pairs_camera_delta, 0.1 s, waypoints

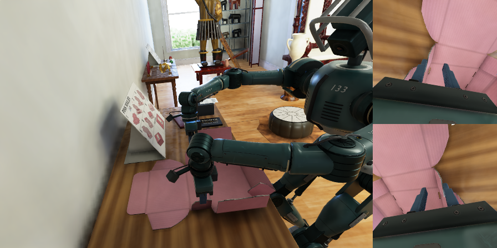R 25 98 905, 9 96 27, -7 -26 96, 40. L 48 220 672, 5 76 64, -12 -64 76, 40. Base. Camera 1379, -8 -88 -47

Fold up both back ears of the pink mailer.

R: position x=+10 y=+24 z=-33 rotation rx=-12.4 ry=+1.1 rz=-1.3 grip=-1 | L: position x=-9 y=-12 z=+38 rotation rx=+12.2 ry=-1.1 rz=+0.3 grip=-1 | base forward=+0 left=+0 turn_left=+0.0
